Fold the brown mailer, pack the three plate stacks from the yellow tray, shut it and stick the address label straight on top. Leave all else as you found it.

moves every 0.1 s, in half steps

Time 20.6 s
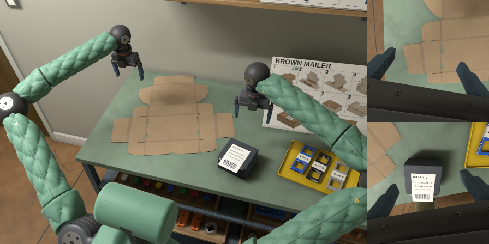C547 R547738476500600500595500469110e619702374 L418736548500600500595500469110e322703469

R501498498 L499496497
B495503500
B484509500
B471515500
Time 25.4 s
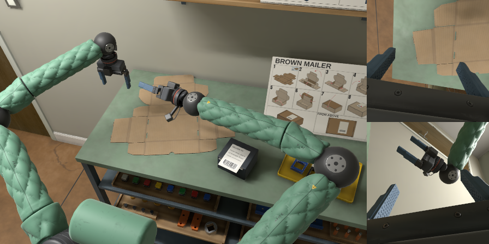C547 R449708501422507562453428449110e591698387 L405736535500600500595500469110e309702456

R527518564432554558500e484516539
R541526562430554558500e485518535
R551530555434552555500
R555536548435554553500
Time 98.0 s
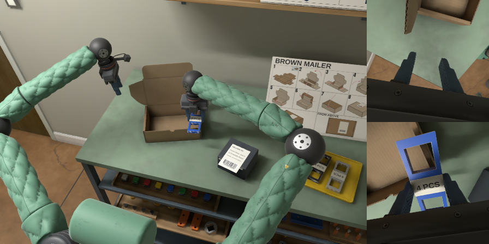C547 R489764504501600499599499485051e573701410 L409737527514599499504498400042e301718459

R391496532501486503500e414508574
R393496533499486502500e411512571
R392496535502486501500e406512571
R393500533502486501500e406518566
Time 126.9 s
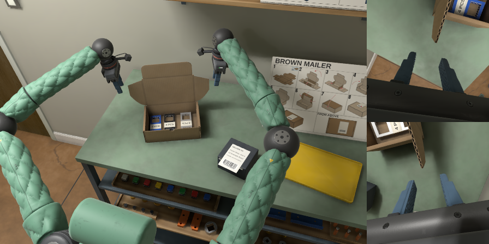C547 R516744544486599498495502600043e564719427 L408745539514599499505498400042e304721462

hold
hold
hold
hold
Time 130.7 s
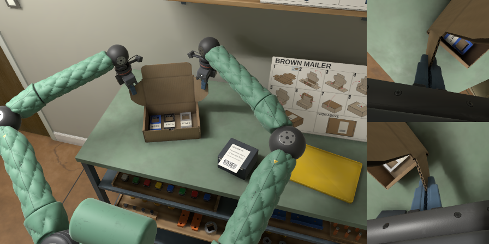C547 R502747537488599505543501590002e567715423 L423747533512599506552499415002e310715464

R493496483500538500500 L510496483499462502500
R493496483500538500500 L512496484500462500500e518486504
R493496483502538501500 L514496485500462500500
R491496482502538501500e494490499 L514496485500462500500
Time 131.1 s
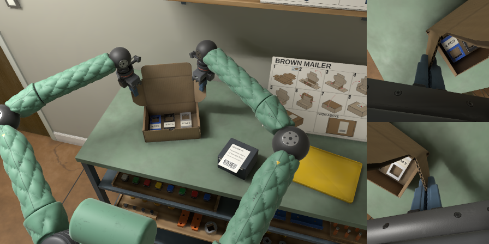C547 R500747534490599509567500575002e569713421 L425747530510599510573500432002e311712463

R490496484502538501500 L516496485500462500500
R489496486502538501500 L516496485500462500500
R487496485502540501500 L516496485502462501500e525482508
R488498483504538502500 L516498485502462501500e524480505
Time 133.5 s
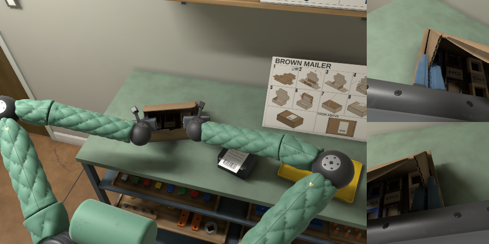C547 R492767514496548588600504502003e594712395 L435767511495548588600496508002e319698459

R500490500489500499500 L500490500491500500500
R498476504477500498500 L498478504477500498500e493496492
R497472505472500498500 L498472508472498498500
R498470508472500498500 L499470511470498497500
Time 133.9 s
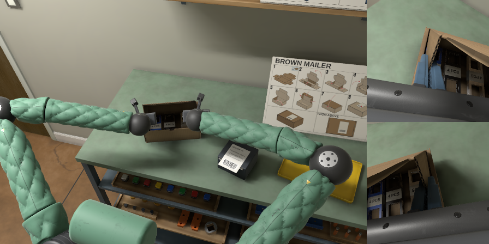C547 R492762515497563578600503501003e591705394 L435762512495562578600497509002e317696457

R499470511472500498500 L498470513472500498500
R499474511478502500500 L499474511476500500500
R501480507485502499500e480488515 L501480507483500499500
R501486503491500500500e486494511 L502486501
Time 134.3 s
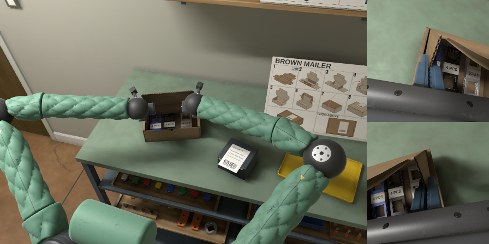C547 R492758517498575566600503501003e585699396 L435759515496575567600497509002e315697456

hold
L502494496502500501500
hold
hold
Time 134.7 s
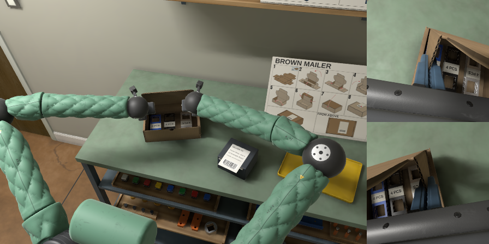C547 R492758517497575566600503501003e585699395 L435758515496575566600497509002e315697456

R500496496502500501514 L502496496500500500514
hold
hold
hold
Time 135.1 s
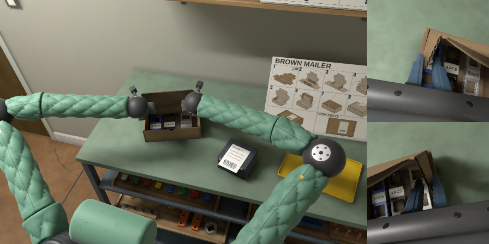C547 R491758517497575567600503501017e585699395 L435758515496575566600497509016e315697456

R503494495 L501494494
R502480481 L503478479e508488497
R505460467500500500495 L502460463
R517442455495496502500 L495450455497510501500
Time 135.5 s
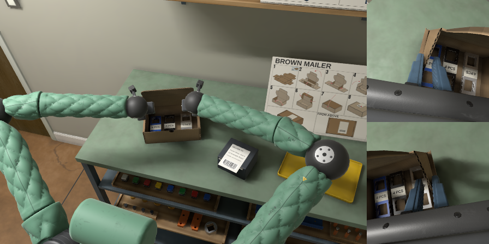C547 R492753513497575566600503501017e586697393 L435753510496575566600498508016e314694454

R530434455488492506491 L487454458491520500504
R546442473480486510500e536520471 L478472476486528502500
R555452497474484512495 L474490494483532503503
R548450525475486510500 L471502504480532504500
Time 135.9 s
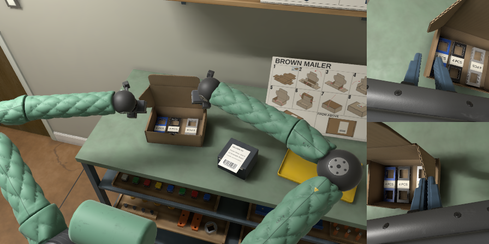C547 R501742509486583553599510510003e593699385 L430749506508581558599499488024e304699449

R534440545477490507500 L471506506481532502503e459542494
R508426557484496501500 L470502503481532502500
R490422564490500497500e433478566 L469502501483534503503
R475424566493502497500e423474569 L473502500486534502500
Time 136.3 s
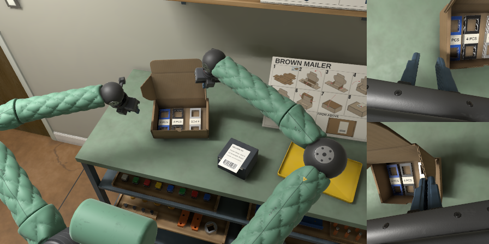C547 R503729522486590542599511511003e585697394 L424750508518588544594498465030e294707447

R467432564493504497500e415478572 L478504505488536503504
R446452543492504498500e417482567 L485506508489536504500
R424472519491502500500e423486559 L492510512492538503504
R423486499493502501500e438492546 L500512513496538500500
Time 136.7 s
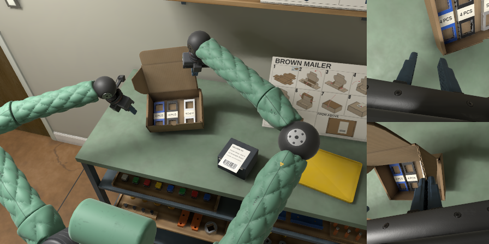C547 R490721530489593535599509509003e569691406 L421753510526591531581496442038e290714447

R435492491495500502500e454500536 L504514515498538499504
R464494492e475506524 L509516518500536500500
R489496495 L513514519503538499504
L515516520505538498500
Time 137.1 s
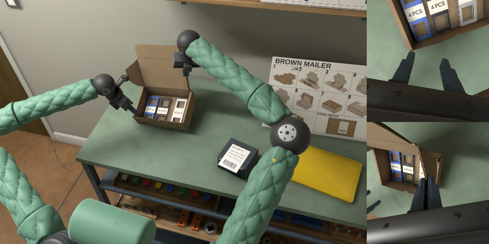C547 R483721530489594533599509509003e563690409 L423756515535591523562496422046e290719449

L513518519505538498505
R500494496503502504500 L511518519503536499500e514518522
L511516519503536499504
L511516519504538497500
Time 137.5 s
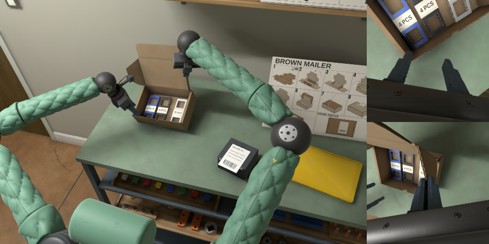C547 R483721530489594533599509508003e563690409 L425760519540590516543497410055e291723452

L513518519504538497504
L512518521504538497500
R503494499503500504500 L511516519504536500503
L508512515504532500500e522512524
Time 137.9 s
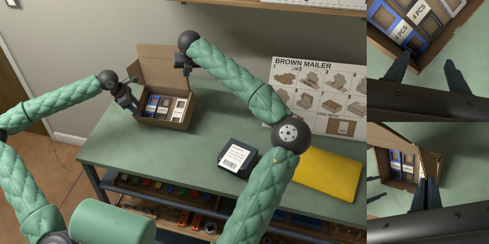C547 R484721530488594533599510508003e563690409 L427765524544589506514500401062e293728457

L508508511503524499500
L505502504501514498500
hold
hold
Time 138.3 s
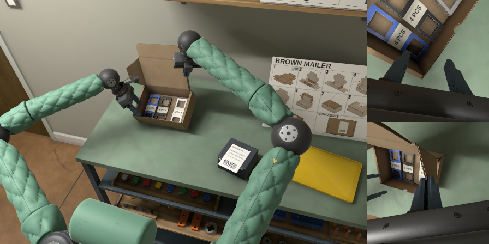C547 R484721530488594533599509508003e563690409 L428766525546589502505500400062e295729459

hold
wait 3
R499496497
hold
hold
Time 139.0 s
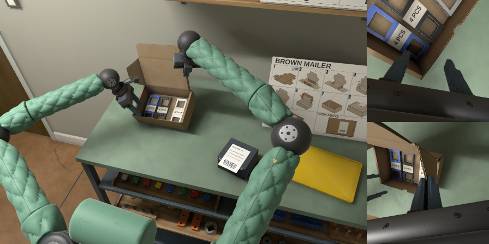C547 R483721530488593533599510508003e563690409 L428766525546589502505500400062e295729459

hold
R510506503505498504500 L489474490502498501500
R516520508506496505500 L479456483502494501497
R523528509505494507500 L481460489501482498500
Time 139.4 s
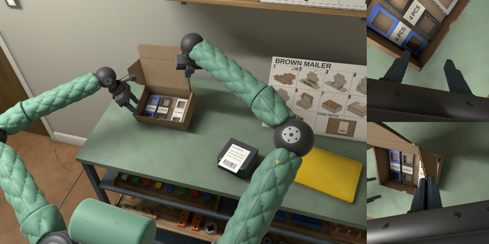C547 R485724531487593535599511510003e566692409 L425762524545589504507501400062e293728457

R521528508506492505500e515532516 L490478497501470498500e493490492
R523530509506490505500 L497494507502464496497e498490495
R523530509506490505500 L502498510504462497494e503490499
R521528508506488505500 L502502510502462496500e506490501
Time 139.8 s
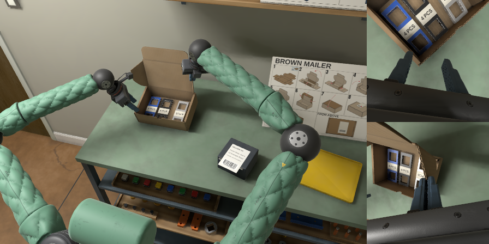C547 R490731534481591537598513517003e571697409 L424760526545588517533502406053e291726454

R519528507505488504500 L502502510502462496497e508488502
R518522504505486503500 L501500512504462497500e509490504
R514520502505488503500 L501502512503462499497e512490508
R513518500505488504500 L501500512504462497500e514488507
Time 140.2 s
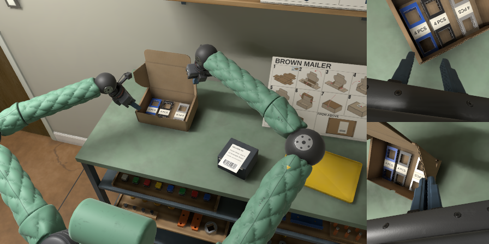C547 R493737535477590538596513527003e576703409 L424761529540587530558502418047e291724453

R513514500505490504500 L500502509502462496497
R513512502505490504500 L500502509502462496500
R511510501504492506500 L500500509503462499497
R509510500504492506500 L499502511503462499500
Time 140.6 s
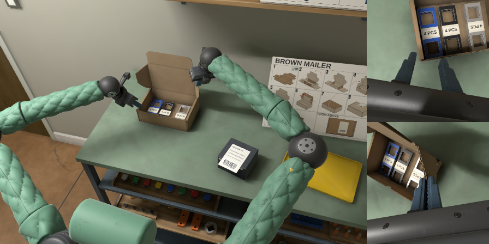C547 R495741536474589538593514533003e579707409 L424762531532585541578502437041e292721453

R507508499505492504500 L500502509504462497497e524482514
R505502498 L500502509502462496500e527478513
R503500499 L498500508502464496500e529478514
L498500508501468498500
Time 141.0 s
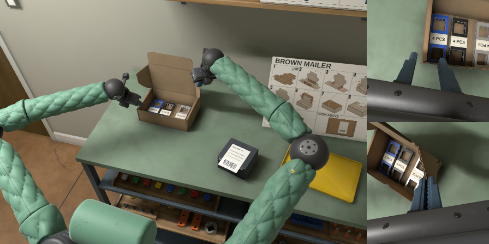C547 R496741536472588538592514536003e580709409 L423763534522584550592500460038e296716454

L500500504503476499500
L502500501502486501500
L501498498
hold
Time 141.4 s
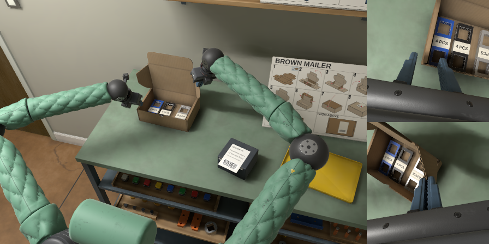C547 R496741536472588537592514536003e580709409 L423764534517584552595500468038e298714455

hold
R502496496
hold
hold
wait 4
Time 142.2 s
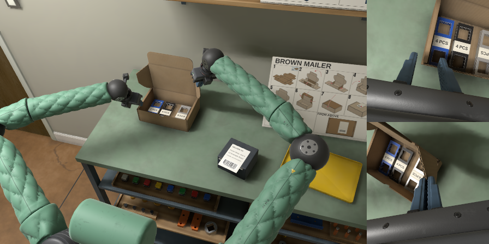C547 R496741536472588538592514536003e580709409 L423764534517584552595500468038e298714455

hold
R502496496
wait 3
R501496498500500500540
R501496498500500500540
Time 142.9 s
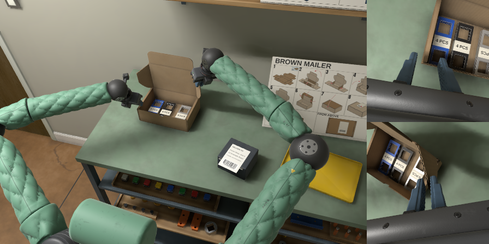C547 R496741536473589537592513536022e580709409 L423764534517584552595501468038e298714455

R499498497501500503535
R502498496
R503496495
R507480490
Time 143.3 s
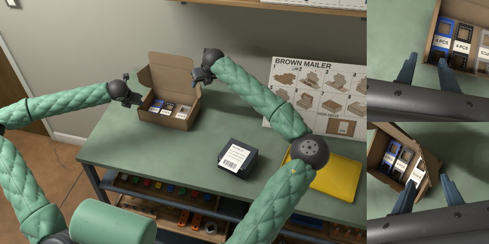C547 R496741535472588538592514536046e580709409 L424764534517584552595501468038e298714455

R512464484
R517452479
R516450476e498488495
R510466483
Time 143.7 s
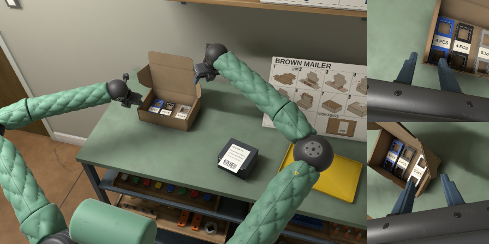C547 R499734532472588538592514536046e582707406 L423764534517584552595500468038e298714454

R504482491
hold
hold
L506512512500502500497
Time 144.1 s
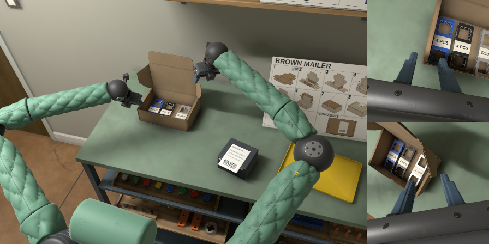C547 R499732532472588538592514536046e582706405 L423764535517584552595500468038e298714455

R502496496 L510526525501506498500
L513546537500506500500
L515556543500506500500
L515552538e531518533
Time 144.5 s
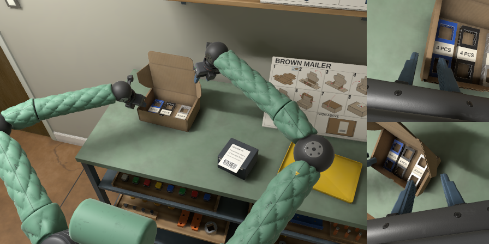C547 R499732532472588538592514536046e582706405 L426775543520584551593500464035e301718459

L512538526e526512525
L506516510e518508518
Le512506512
L500496496
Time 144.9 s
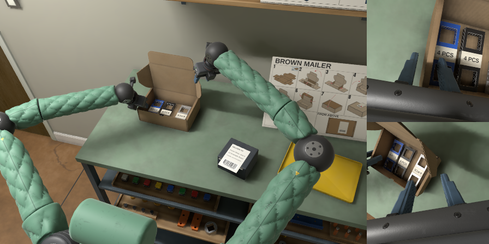C547 R499732532472588538592514536046e582706405 L427778546520584551593500464035e303719461

L502496496500500500473
L501498498
hold
hold
